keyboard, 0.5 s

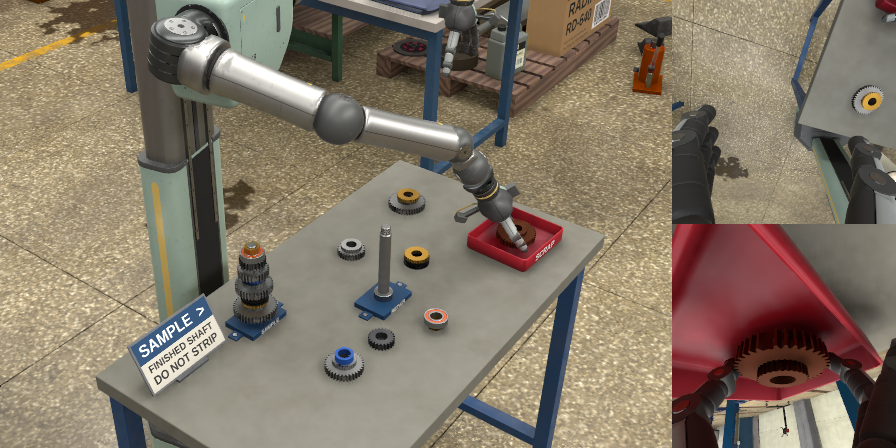R 411 1202 1757, 53 83 18, -17 -11 98, 81, tips 0 -52 145, 23 102 130, 0 46 146, -23 104 127. L 300 943 2132, 0 100 0, -43 0 -91, 126, tips 0 76 145, 23 -74 147, 0 -74 147, -23 -74 147. Base. Camera 2048, 0 56 83, 100 0 0

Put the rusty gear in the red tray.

R> f1 z2 thumb 0 -41 6 index 0 -2 2 middle 0 56 19 ring 0 0 -1
